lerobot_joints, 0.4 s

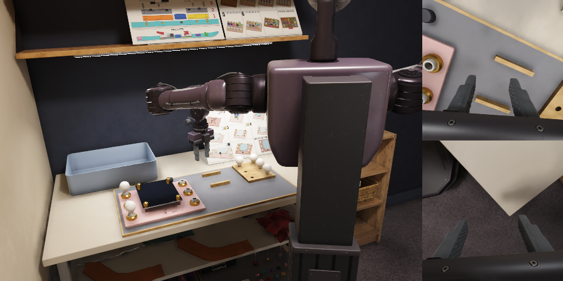R joints 102 46 -116 105 -71 4 66, 462 -217 921, 0 0 -100, 99 -14 0, 69. L joints 68 69 -75 89 -84 -8 -24, 462 417 900, 0 0 -100, 74 -67 0, 46. Torso joints 760. Base. Camera -868 169 1459, 93 14 -34, 14 -99 -4
{"right_j1.pos": 102.1, "right_j2.pos": 46.2, "right_j3.pos": -116.4, "right_j4.pos": 104.9, "right_j5.pos": -70.7, "right_j6.pos": 3.6, "right_j7.pos": 65.6, "right_grip.pos": 63, "left_j1.pos": 67.8, "left_j2.pos": 69.4, "left_j3.pos": -75.3, "left_j4.pos": 89.1, "left_j5.pos": -83.5, "left_j6.pos": -7.8, "left_j7.pos": -24.0, "left_grip.pos": 41, "t1.pos": 760.4, "forward.pos": 0.0, "left.pos": 0.0, "turn_left.pos": 0.0}

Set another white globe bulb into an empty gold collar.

{"right_j1.pos": 102.1, "right_j2.pos": 46.3, "right_j3.pos": -116.4, "right_j4.pos": 105.0, "right_j5.pos": -70.7, "right_j6.pos": 3.6, "right_j7.pos": 65.6, "right_grip.pos": 63, "left_j1.pos": 79.4, "left_j2.pos": 51.4, "left_j3.pos": -90.2, "left_j4.pos": 79.7, "left_j5.pos": -80.3, "left_j6.pos": -5.4, "left_j7.pos": 13.0, "left_grip.pos": 41, "t1.pos": 760.6, "forward.pos": 0.0, "left.pos": 0.0, "turn_left.pos": 0.0}
